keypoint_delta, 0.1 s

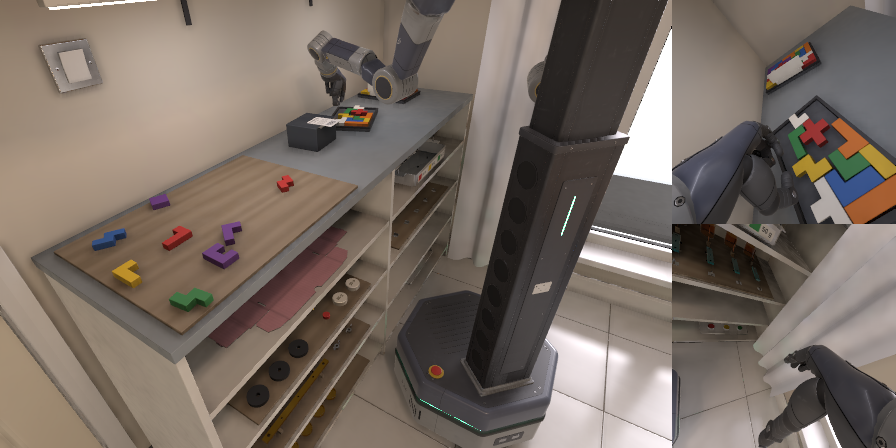R 714 702 1131, 0 100 -1, -22 1 97, 96, tips 15 -12 123, 21 106 124, 4 106 125, -13 107 122, -28 104 102. L -4 396 1342, 0 100 0, -28 0 -96, 14, tips 17 -26 106, 17 -67 108, 7 -44 74, -10 -40 66, -22 -39 60. Base. Camera 1327, -2 56 83, 100 4 0

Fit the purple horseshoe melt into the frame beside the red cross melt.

R500500500t500500500 L500468500499500496502500504t500500500i500500500m500500500r500500500l500500500 B500500500
